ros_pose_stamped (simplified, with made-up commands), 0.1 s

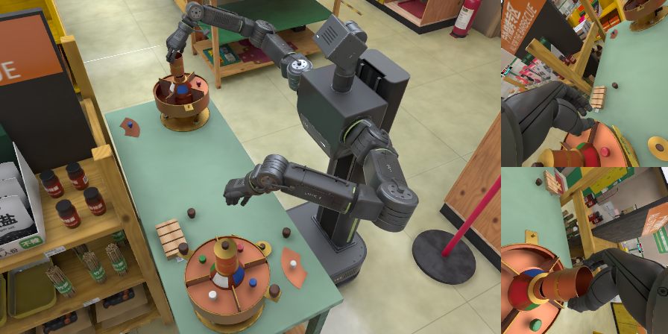R 438 -602 318, 20 -28 -94, 82 57 0, 52, tips 12 6 105, 20 70 105, 5 70 105, -9 36 47, -18 35 43. L 512 191 313, 0 0 -100, -69 72 0, 10, tips 12 -28 104, 20 -51 105, 6 -51 105, -9 -34 56, -19 -34 49. Base. Camera 775 791 1170, -30 -61 -74, -90 44 1
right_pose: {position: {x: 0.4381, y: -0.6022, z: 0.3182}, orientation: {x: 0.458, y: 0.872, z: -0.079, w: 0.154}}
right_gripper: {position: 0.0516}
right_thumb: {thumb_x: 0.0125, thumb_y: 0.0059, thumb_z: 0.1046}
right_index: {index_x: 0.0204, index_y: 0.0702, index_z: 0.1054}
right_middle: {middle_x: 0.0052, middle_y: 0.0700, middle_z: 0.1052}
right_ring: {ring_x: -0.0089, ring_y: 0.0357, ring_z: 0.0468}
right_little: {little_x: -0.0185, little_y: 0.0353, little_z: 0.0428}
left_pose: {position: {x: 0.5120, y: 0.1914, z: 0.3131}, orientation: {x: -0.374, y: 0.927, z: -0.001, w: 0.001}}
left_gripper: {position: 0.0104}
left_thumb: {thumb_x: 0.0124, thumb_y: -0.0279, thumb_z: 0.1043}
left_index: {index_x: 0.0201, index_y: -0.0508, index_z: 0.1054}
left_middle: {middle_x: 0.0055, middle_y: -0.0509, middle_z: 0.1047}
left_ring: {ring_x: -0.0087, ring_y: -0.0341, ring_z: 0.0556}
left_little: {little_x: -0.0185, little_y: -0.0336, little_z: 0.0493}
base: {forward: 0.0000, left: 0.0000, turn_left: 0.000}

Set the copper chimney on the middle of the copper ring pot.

right_pose: {position: {x: 0.4347, y: -0.6063, z: 0.3101}, orientation: {x: 0.459, y: 0.871, z: -0.083, w: 0.154}}
right_gripper: {position: 0.0369}
right_thumb: {thumb_x: 0.0135, thumb_y: 0.0309, thumb_z: 0.1007}
right_index: {index_x: 0.0189, index_y: 0.0566, index_z: 0.1034}
right_middle: {middle_x: 0.0050, middle_y: 0.0584, middle_z: 0.1022}
right_ring: {ring_x: -0.0091, ring_y: 0.0359, ring_z: 0.0464}
right_little: {little_x: -0.0180, little_y: 0.0349, little_z: 0.0430}
left_pose: {position: {x: 0.5120, y: 0.1917, z: 0.3130}, orientation: {x: -0.374, y: 0.927, z: -0.002, w: 0.001}}
left_gripper: {position: 0.0105}
left_thumb: {thumb_x: 0.0125, thumb_y: -0.0272, thumb_z: 0.1044}
left_index: {index_x: 0.0202, index_y: -0.0512, index_z: 0.1054}
left_middle: {middle_x: 0.0049, middle_y: -0.0506, middle_z: 0.1046}
left_ring: {ring_x: -0.0087, ring_y: -0.0342, ring_z: 0.0550}
left_little: {little_x: -0.0181, little_y: -0.0337, little_z: 0.0487}
base: {forward: -0.0001, left: 0.0002, turn_left: 0.000}
